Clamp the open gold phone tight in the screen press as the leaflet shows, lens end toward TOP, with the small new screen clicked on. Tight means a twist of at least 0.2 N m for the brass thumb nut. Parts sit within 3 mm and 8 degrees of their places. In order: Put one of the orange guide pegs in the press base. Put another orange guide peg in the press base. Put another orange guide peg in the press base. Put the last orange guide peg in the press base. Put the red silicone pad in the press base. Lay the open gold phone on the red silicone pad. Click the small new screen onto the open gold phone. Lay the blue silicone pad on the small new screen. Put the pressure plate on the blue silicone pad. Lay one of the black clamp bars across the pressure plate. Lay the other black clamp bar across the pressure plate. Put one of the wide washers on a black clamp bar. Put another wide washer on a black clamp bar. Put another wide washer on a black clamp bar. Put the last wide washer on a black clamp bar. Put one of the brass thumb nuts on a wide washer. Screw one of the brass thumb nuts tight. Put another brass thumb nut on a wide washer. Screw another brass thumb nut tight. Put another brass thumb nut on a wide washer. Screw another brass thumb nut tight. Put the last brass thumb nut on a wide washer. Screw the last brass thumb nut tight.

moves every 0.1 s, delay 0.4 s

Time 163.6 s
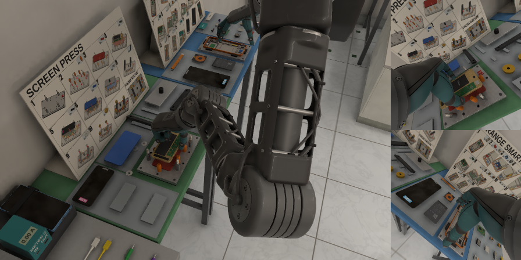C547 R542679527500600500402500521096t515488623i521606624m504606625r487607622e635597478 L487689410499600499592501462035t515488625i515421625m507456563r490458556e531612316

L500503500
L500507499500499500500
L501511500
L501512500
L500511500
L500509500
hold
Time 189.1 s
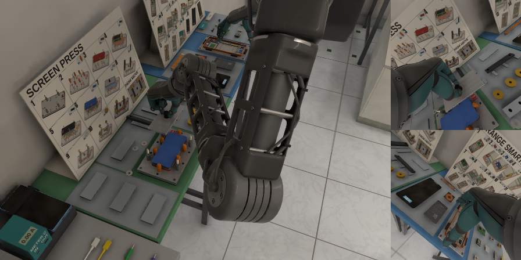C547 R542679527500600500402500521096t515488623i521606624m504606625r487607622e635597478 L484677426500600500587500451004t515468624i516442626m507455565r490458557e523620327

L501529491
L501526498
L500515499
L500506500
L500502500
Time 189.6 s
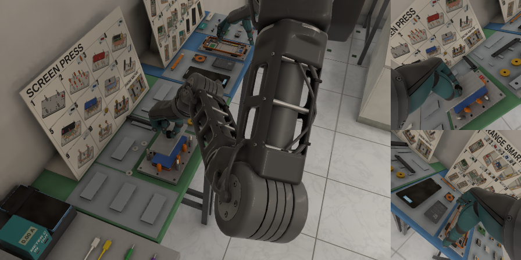C547 R542679527500600500402500521096t515488623i521606624m504606625r487607622e635597478 L487680410500600499588500452004t515468624i516442626m507455565r490458557e526606312

hold
hold
hold
L499502500500499499500
L499504500500498499500
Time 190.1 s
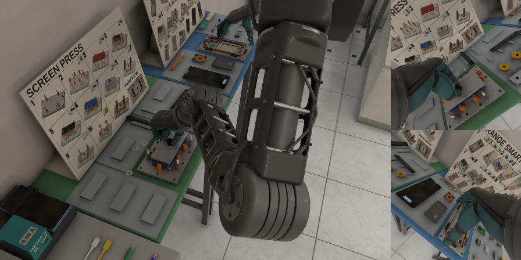C547 R542679527500600500402500521096t515488623i521606624m504606625r487607622e635597478 L487686410500600499588500452004t515468624i516442626m507455565r490458557e527608314

L499506500
L500506500t502492498
L500506500
L500506500
hold
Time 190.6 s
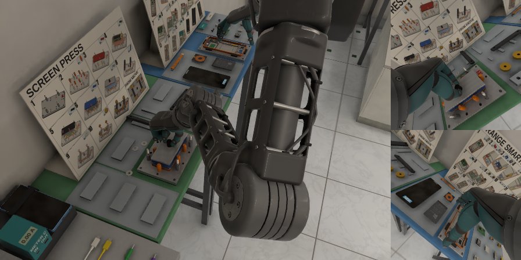C547 R542679527500600500402500521096t515488623i521606624m504606625r487607622e635597478 L487687410501600499589499454004t515468624i516442626m507455565r490458557e527609314

hold
hold
L501502500t501494499i500506498
Lt500498500i500502500
Lt500501500i500499500
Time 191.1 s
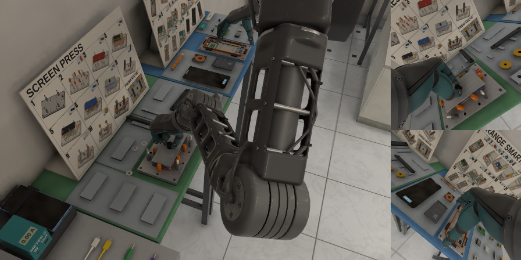C547 R542679527500600500402500521096t515488623i521606624m504606625r487607622e635597478 L487690410500600499589499454004t516468624i516442626m507455565r490458557e528610315

L500501500t500503500i500497500
Lt500505499i500495499
L500500500t500507500i499491499m500502503r500501504
Lt499503500i499493500m500502504r500501505
Lt499500500i499497500m499500507r500501506
L500497500m499499506r500501505
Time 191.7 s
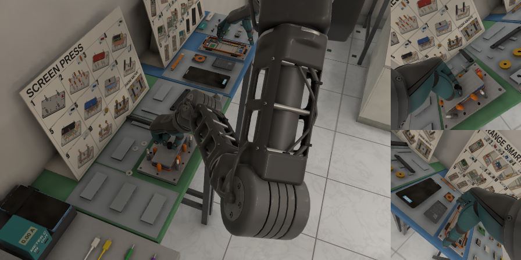C547 R542679527500600500402500521096t515488623i521606624m504606625r487607622e635597478 L487690410501600499589499454008t516470625i516440626m507456564r490458557e528610315

L499485501m500499504
L497474504500502500500i500500499m500500502
L493477511497513499500i500500499m500500502r500500501
L489488517495525498500i500499500
L486497523494531498500
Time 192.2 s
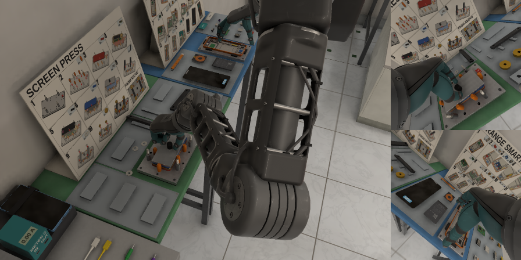C547 R542679527500600500402500521096t515488623i521606624m504606625r487607622e635597478 L487689410501600499589499454014t515473624i515433626m506457572r490460564e528610315

L485501525494533498500
L486503526494533498500i500501500e460503521
L485503526494533497500e459501524
L485503526494533497500
L485503526494533497500
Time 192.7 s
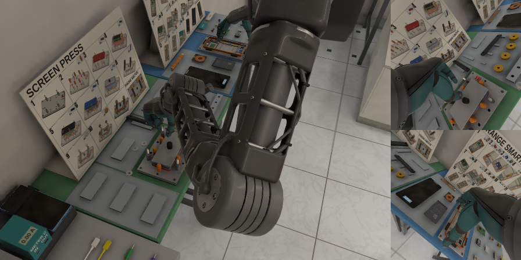C547 R542679527500600500402500521096t515488623i521606624m504606625r487607622e635597478 L482682417501600492568493427014t515473624i515432625m506457574r490460566e519608316

L486503525494533498500
L485503525494534498500
L486504525494534498500
L487505524494532498500
L491511518495523498500
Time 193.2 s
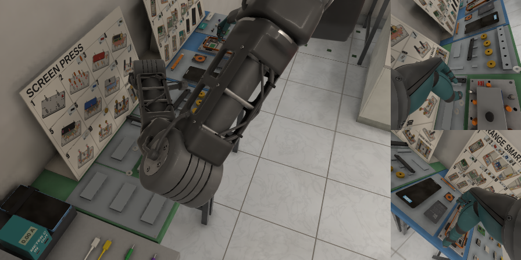C547 R542679527500600500402500521096t515488623i521606624m504606625r487607622e635597478 L474684430498598480516481403014t515473624i515433625m506457574r490460566e499610329

L494517511497514499500
L498517504
L499510501500502500500
L500504500
hold
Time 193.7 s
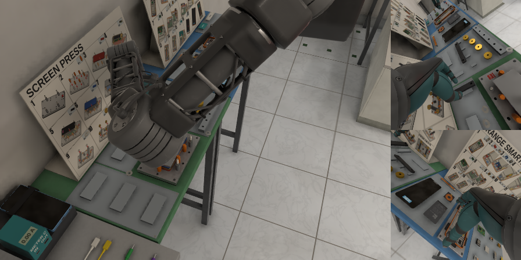C547 R542679527500600500402500521096t515488623i521606624m504606625r487607622e635597478 L467687441490596474466472410014t515473624i515433625m506457574r490460566e484610349

hold
hold
hold
L499508499
L499516499
L500518500
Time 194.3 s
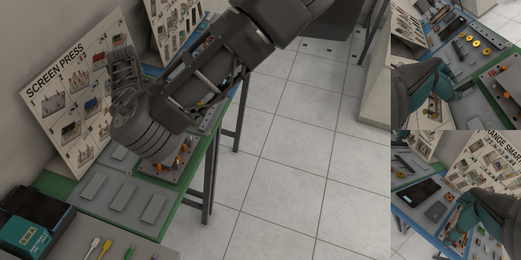C547 R542679527500600500402500521096t515488623i521606624m504606625r487607622e635597478 L467691441489596474463472412014t515473624i515433625m506457574r490460566e484611352

L501514500
L501508500
L500503500
hold
Lt500496500i500503500
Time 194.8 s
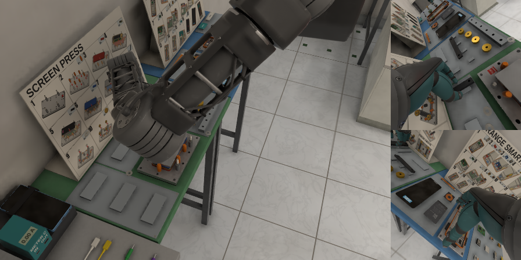C547 R542679527500600500402500521096t515488623i521606624m504606625r487607622e635597478 L467697441489596474463472411014t515473624i515433625m506457574r490460566e485613353

hold
Lt500496500
Lt500496500i500503500
hold
Lt500497500i500503500
Lt500499500i499500500
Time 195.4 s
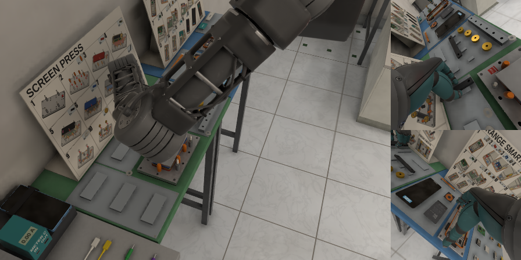C547 R542679527500600500402500521096t515488623i521606624m504606625r487607622e635597478 L467698441489596474463472411008t515470624i516436625m506457574r490460566e485614354

Lt500495499i500504499m500500499r500500499
Lt501491497i501508497m500500497r500500497
Lt501490497i502510497
Lt501489497i502510497m500500497r500500497
Lt501493498i501506499m500500497r500500497
Lt500493498i500505499m500500497
Lt501492498i501507498m500500497r500500497
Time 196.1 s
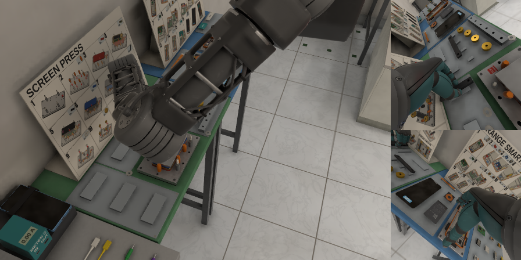C547 R542679527500600500402500521096t515488623i521606624m504606625r487607622e635597478 L467698441489596474463472411003t515466624i516439625m506456572r490460564e485614354

Lt500491497m500500497r500499497
Lt501493498i501506498r500500498
L500501499501500499500t500498499i500502499m500500501r500500501
L500500499502500499500t500501500i500499500
L500499499502500499500t500503500i500497500r500500502
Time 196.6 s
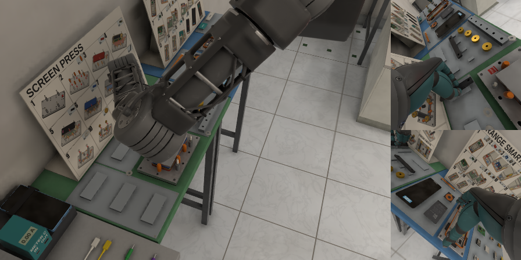C547 R542679527500600500402500521096t515488623i521606624m504606625r487607622e635597478 L467698441489596474463472411001t515465624i516442624m506456568r490460560e485614354

L500498499502500499500t500504500i500496500
L500498500502500499500t500503500i499497500
Lt500503500i499497500m500500501r500500501
Lt500502501i499497501m500501503r500500503
Lt500502501i500497501m500501504r500500504
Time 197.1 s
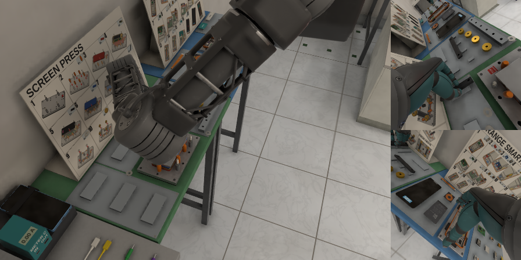C547 R542679527500600500402500521096t515488623i521606624m504606625r487607622e635597478 L467697441490597476463474411003t515467624i516441624m506456568r490459560e485613353

Lt500502501i500497501r500500504
Lm500500502
Lt500501500m500499502
Lr500500501
hold
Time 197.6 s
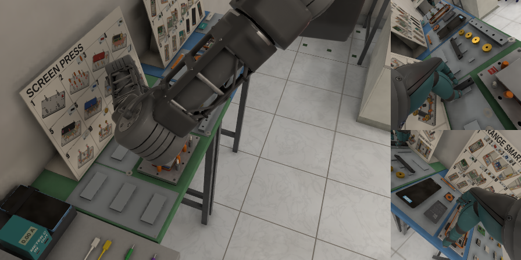C547 R542679527500600500402500521096t515488623i521606624m504606625r487607622e635597478 L467697441491597478462476410009t515471624i516436625m507457572r490460564e485613352

hold
L500502500
L500503500
L500504500
L500504500
L500503500500501500500i499500500
hold
L500502498i499498501
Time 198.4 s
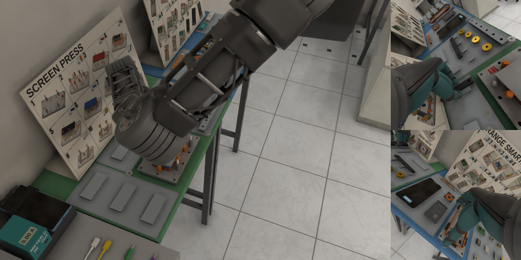C547 R542679527500600500402500521096t515488623i521606624m504606625r487607622e635597478 L467697441491597478463476410012t515472625i516435625m507456574r490460566e486614352

Li499497501
Lt500494500i500503501
Li500504500
Li500505500
Lt500496499i500504499
Lt501492497i502508497m500500498r500500498
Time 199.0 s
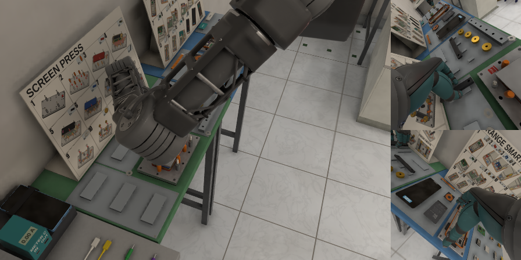C547 R542679527500600500402500521096t515488623i521606624m504606625r487607622e635597478 L467698441491597478462476411011t515472625i515436625m507456574r490460566e486614353

Lt501487495i502513495m500500497r500500497
Lt501487496
Li502512496m500500497r500500497
Lm500500497r500500497
Lm500500497
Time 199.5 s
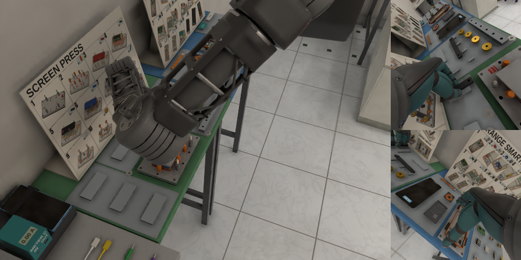C547 R542679527500600500402500521096t515488623i521606624m504606625r487607622e635597478 L467698441491597478462476411005t515468625i515439625m507456574r490460566e486614353

Lm500500497r500500497
L501502499500500500500t501491497i501509497m500500497
L500501498502500499500t500493498i500505499m500500497r500499497
L499498496505500497500t501491497i501506498m500500497
L499497494510500495500t501490497i501508498m500499498
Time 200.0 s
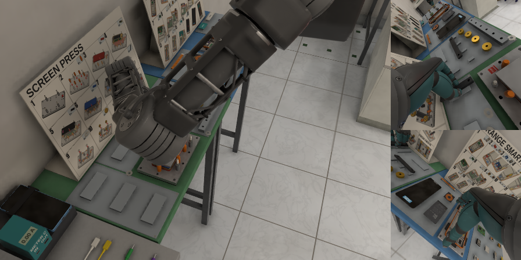C547 R542679527500600500402500521096t515488623i521606624m504606625r487607622e635597478 L467698441491597478462476411003t515467624i516440625m507456569r490459561e486614353

L498497494513500494500t501490497i502510496m500499498r500499499
L498498493514500494500i502511496r500499499
L497499493515499494500i502512496
L497500493515499494500t499492498r500499499
L498500493515500494500
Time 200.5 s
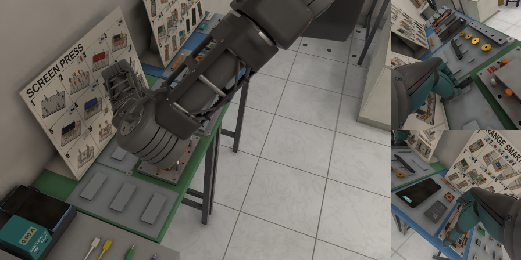C547 R542679527500600500402500521096t515488623i521606624m504606625r487607622e635597478 L467697441494599485461484409000t516464623i516442625m507456564r490459558e487614350

L498501494513500495500
L499502495510500496500
L499502498506500498500
hold
hold
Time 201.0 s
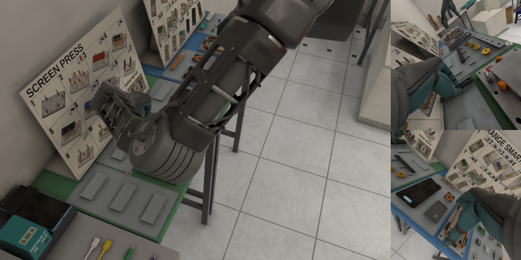C547 R542679527500600500402500521096t515488623i521606624m504606625r487607622e635597478 L466697438505599512461513409000t516464624i516443625m507455563r490457556e493615343

Lt499493498i502511496m500500499
L500501499t498493498i501510496
L500501498t498494498
Lt498495499i501508498
L499500498t500499499i501503499
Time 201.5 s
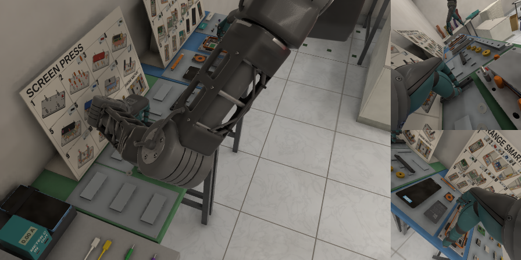C547 R542679527500600500402500521096t515488623i521606624m504606625r487607622e635597478 L466697437508597522462523410000t516464624i516443625m507455563r490457556e496617342

L499499498t500501500i500499500
Lt501504500i500497500
L500497500499500500500t501501500i500499500
L501492501496499501500t501502500i500498500
L502487503493498502500t500508500i500492500m500500502r500501502e490488494
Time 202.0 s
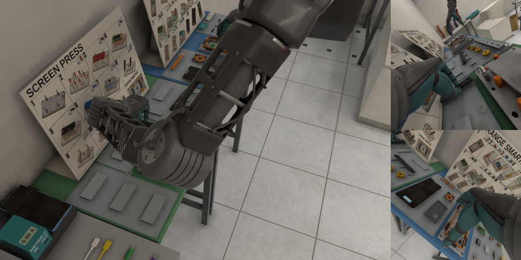C547 R542679527500600500402500521096t515488623i521606624m504606625r487607622e635597478 L466697437508597522462523410000t516463624i516442625m507455562r490457556e496617342

L502487504489497504500t499509501i499491500m500500504r500502506
L502491505486496505500m499501508r500503507
L502495504489497504500m499502508r500502506
L502497502494498503500r500501504
L501499500t500501500m500501503r500500503
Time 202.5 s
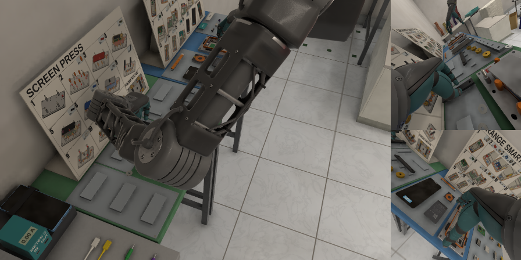C547 R542679527500600500402500521096t515488623i521606624m504606625r487607622e635597478 L466694437507598516463518409006t516467624i516438625m507455563r490457556e494614340

Lm500500502
hold
Lm500499502
hold
hold
